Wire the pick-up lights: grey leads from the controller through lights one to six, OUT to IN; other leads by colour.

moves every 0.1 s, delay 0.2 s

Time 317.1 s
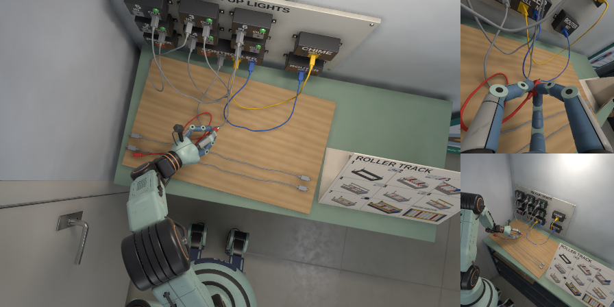C585 R488762289567545560570489430007t500485646i505503642m488508646e468656219

R495499532507483505500t500512494i495497496m511487491
R502499536507484506500t500513493i494496496m513485490
R507499539506484506500t500514492i494496496m514484488
R509498541506483506500t500516491i493496495m516483486
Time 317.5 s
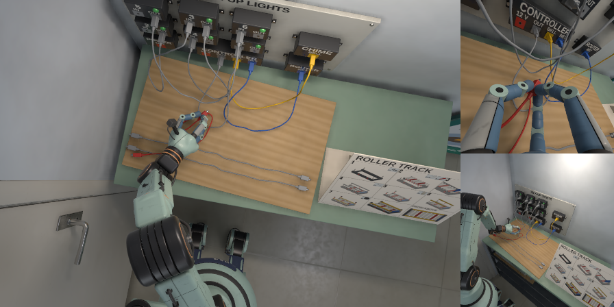C585 R482762302547541578586501448005t500485646i503502640m488508646e470657220

R509498541506483506500
R507497541505484507500t500515492i492496495m520488487
R505497541504484507500
R504497539503485507500
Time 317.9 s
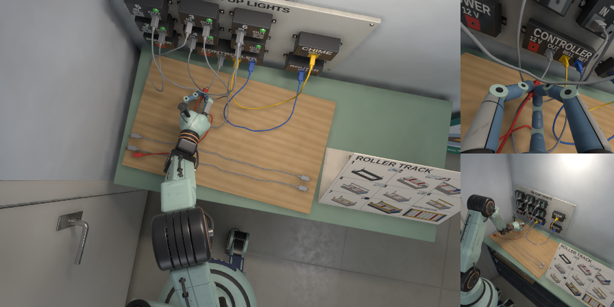C585 R484761318525538589594511468004t500485645i502501640m488507646e479659225

R504498535503486506500
R503498528502489505500
R503498522501491504500
R503498515501494503500t500513494i495497497m515488490
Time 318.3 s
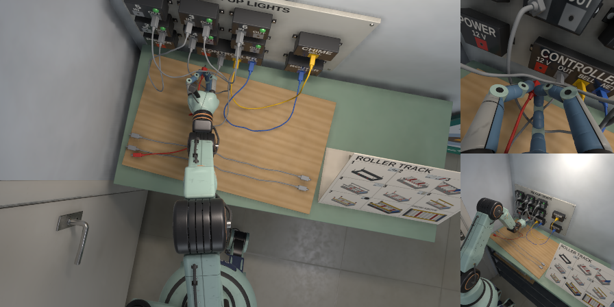C585 R484760335501535594597522490004t500486645i502502640m490509646e487664230

Rt500511495i497498498m513489491
R501499502t500510496i498498499m512489492
R500499500501500500500i497498498m513489492
R500500500t500511495
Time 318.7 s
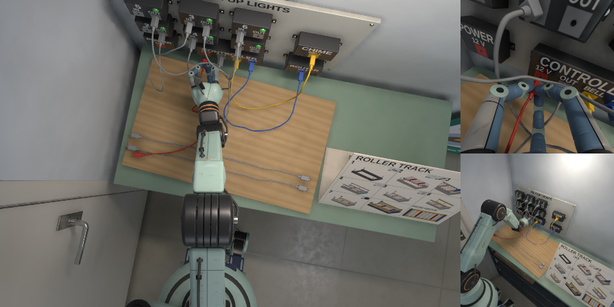C585 R484760341491534594596526499004t500486645i502502640m490509646e491667232

hold
hold
R501500503
R501500505501501500500
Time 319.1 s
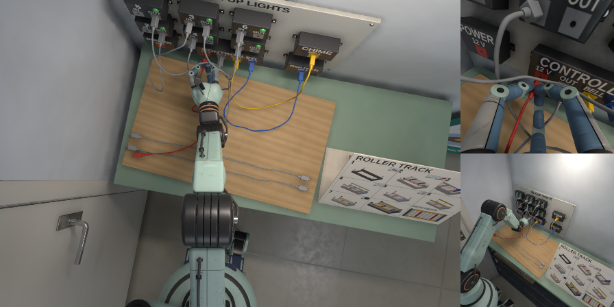C585 R484760341491533594596526500004t500486646i503502640m490509646e491667232

R501500505
R501500504
R501500503
R501500503t500512494i495497498m514488491
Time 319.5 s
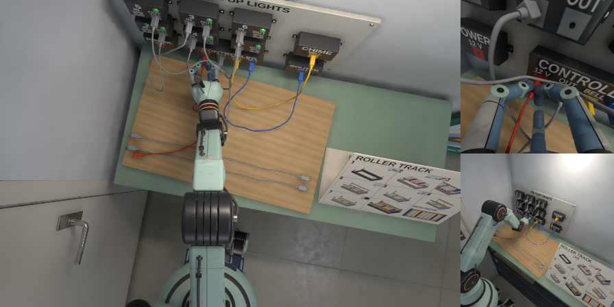C585 R485760343492533594596527499004t500486646i503502641m490509646e491668233

Rt500514493i493496496m516487489
Rt500516492i491495494m518486487
Rm519485486
Rt500516491i491494493
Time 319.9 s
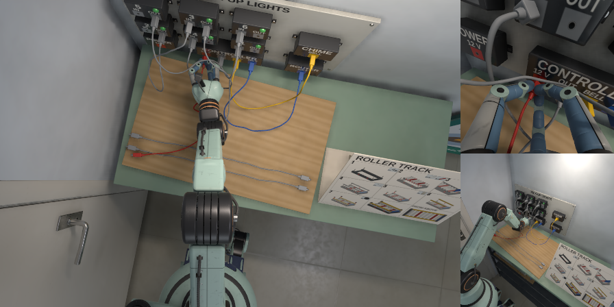C585 R485760343492533594596526499004t500486646i503502641m490509646e491668233

R500500502501501500500
R499500501502503500500
R499501501502504499500
R500501501502503499500
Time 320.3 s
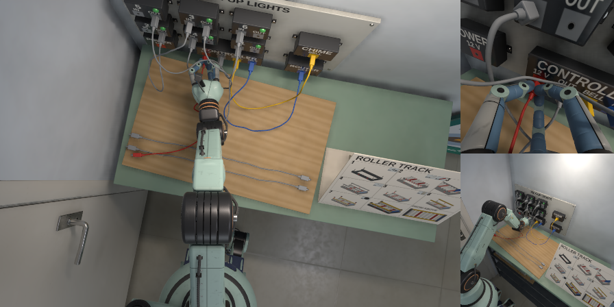C585 R485760343493532595596527498004t500486646i502502641m490510646e491668233

R500500502
R500500503
R500500504
hold
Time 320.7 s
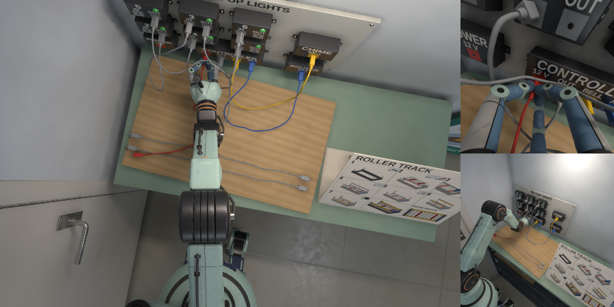C585 R485760343497530595597526495003t500487646i502502640m491510646e489669234

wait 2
R499501503
R499502504
R499502504
R499501504
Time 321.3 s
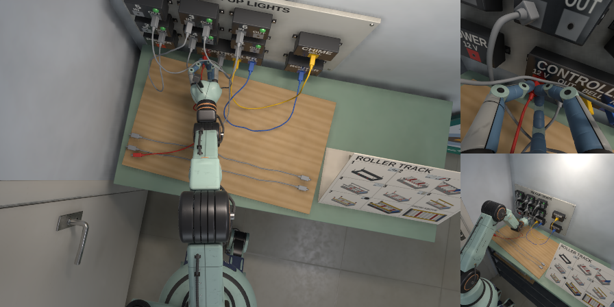C585 R485760343497530595597526495003t500487645i502502640m491510646e489669234

hold
hold
R500500502
R500500500
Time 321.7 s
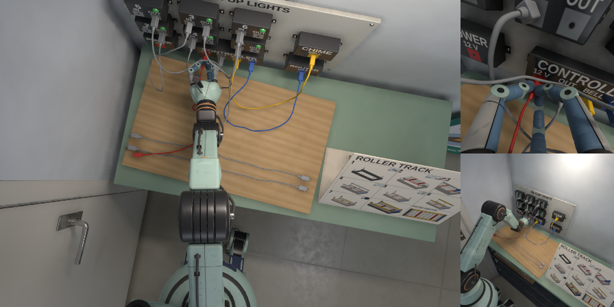C585 R485760343497530595597526495003t500487645i502502640m490510646e489670234

R500500499
R501499497
Rt500511495i496498498m513488491
hold
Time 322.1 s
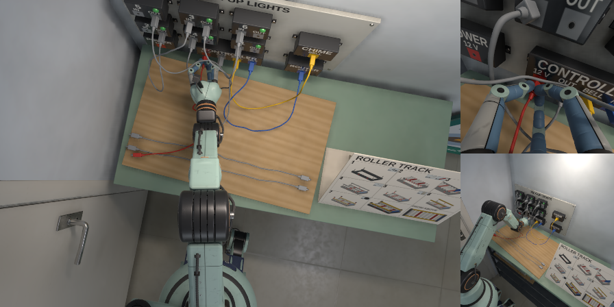C585 R485760343497530595597526495003t500487645i502502640m491510646e489669234

hold
hold
hold
R500500500500499500500
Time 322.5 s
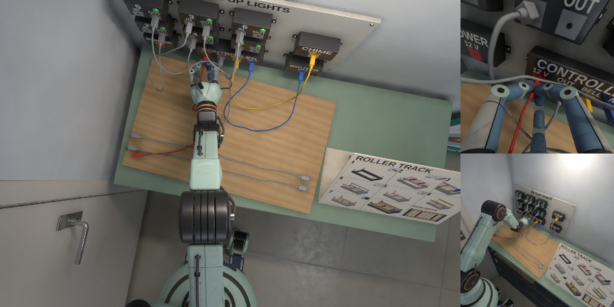C585 R485760343497530595597526495004t500486646i503502641m491510646e489669233

R500500501499498500500
hold
R500500501500499500500
hold
R501500501
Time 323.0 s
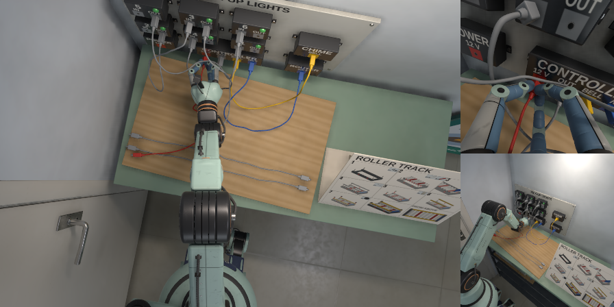C585 R485760343495531595597526497004t500486646i503502641m491510646e490669233

R501500502
R500500503
R500500503t500512494i495497497m514487491
Rt500514493i493496496m516486489
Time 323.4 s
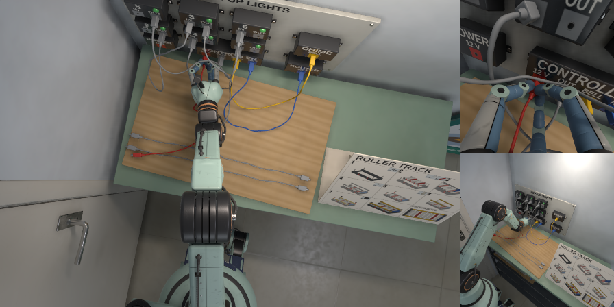C585 R485760343495530595597526497004t500486646i503502641m491510646e490669234

Rt500516492i491495494m518485487
Rt500517491i490494493m519484486
hold
R500500501
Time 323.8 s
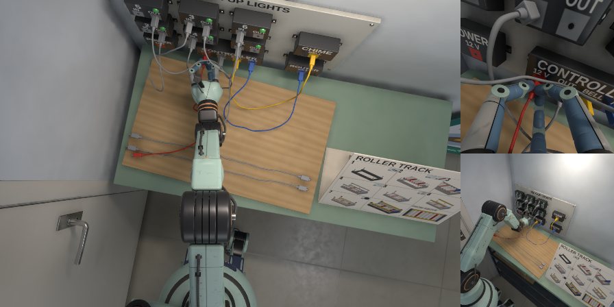C585 R485760343494530595597526497004t500486646i502502641m491510646e490669234

R500500499
R500499499
Rt500512494i496497497m513488491
R500500501
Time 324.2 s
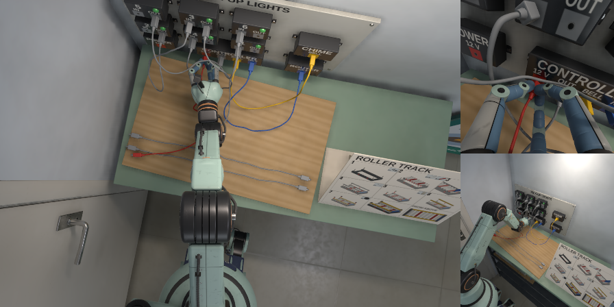C585 R485760343495530595597526497003t500486646i502501641m491510646e490669233

R500500502
Ri495497497m514487491
R501500503t500514493i493496496m516486489
Rt500516492i491495494m518485487
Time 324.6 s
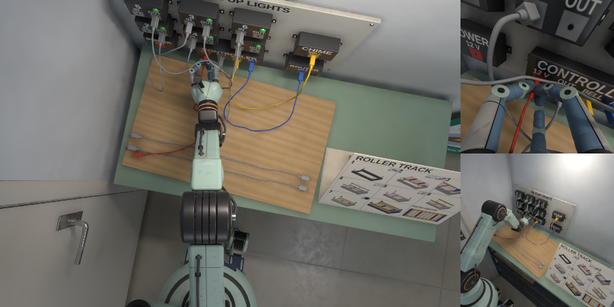C585 R485759343495530595597526497004t500486646i503502641m491510646e490669233

Rt500517491i490494493m519484486
R500500502
Rt500516491
Rt500516492i491495494m518485487
hold
R501500502
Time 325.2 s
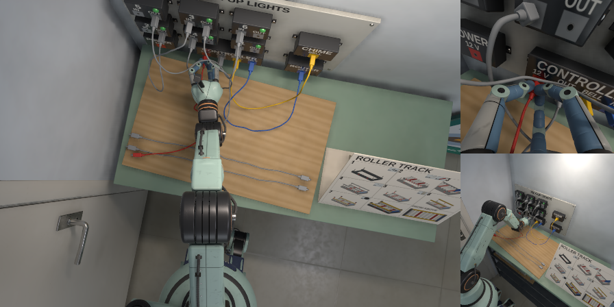C585 R485759343494530595597526497003t500486646i502501641m491510646e490669233

hold
Rt500515492i492495495m517485488
R501501502
R502501502t500514493m516486489
Ri493496495
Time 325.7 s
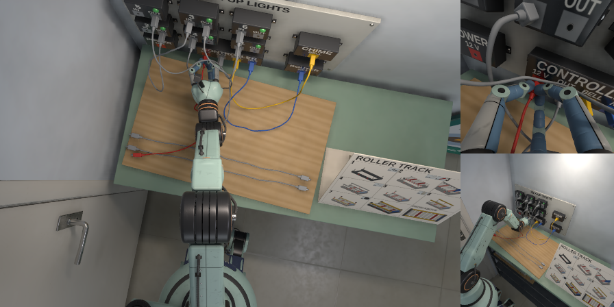C585 R485759343494530595597526497003t500487646i502501641m491510646e490669233

R501500502i493496496m515486489
Rt500513493i494497496m515486490
Rm514487490
Rt500513494i495497497
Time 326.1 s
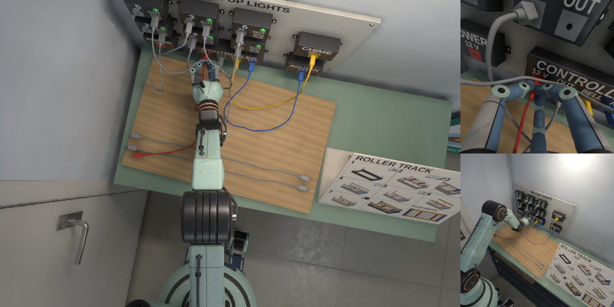C585 R485759343494530595597526498003t500486646i502501641m491510646e490669234

R499501502502503500500
R498502502504507500500t500512494m514487491
R497503501505509499500
R497503502505508499500i496498497m513488491
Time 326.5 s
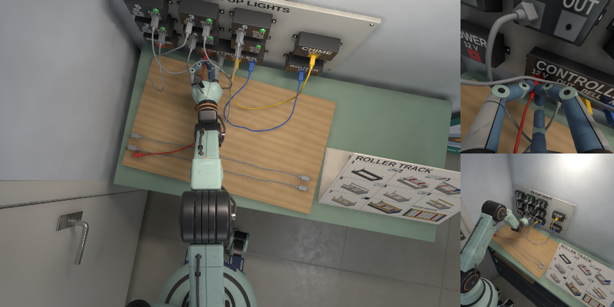C585 R485760343497529596596526495003t500486646i502501641m491510646e490669234

R499502503503505499500t500512495i496498498m512488492
R500501504t500511495i497498498
R501500506
R502500507i497498499m511488493
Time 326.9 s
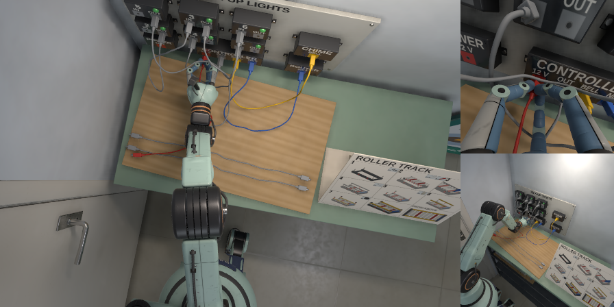C585 R484760343506524597596525488004t500486646i503501641m491510646e486672235

R502500507t500510495m510489493
R501501506i498499499
R501501506t500509496i498499499
Rm509489494
